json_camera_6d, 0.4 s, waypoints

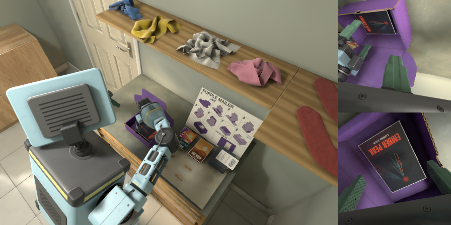R -143 85 1303, 0 62 79, -84 43 -33, 104. L -322 -46 1264, 61 47 64, -32 -59 74, 0. Base. Camera 2015, 1 -62 -79
{"right": {"position": [-0.143, 0.085, 1.303], "rotation": [0.543, 0.661, -0.518, -0.840, 0.428, -0.335], "gripper": 0.104}, "left": {"position": [-0.322, -0.046, 1.264], "rotation": [-0.721, 0.660, 0.210, -0.323, -0.589, 0.741], "gripper": 0.000}, "base": [0.000, 0.000, 0.000]}

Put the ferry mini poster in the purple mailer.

{"right": {"position": [-0.093, 0.114, 1.243], "rotation": [0.218, 0.764, -0.607, -0.976, 0.171, -0.135], "gripper": 0.104}, "left": {"position": [-0.322, -0.045, 1.265], "rotation": [-0.718, 0.665, 0.204, -0.332, -0.585, 0.740], "gripper": 0.000}, "base": [0.000, 0.000, 0.000]}
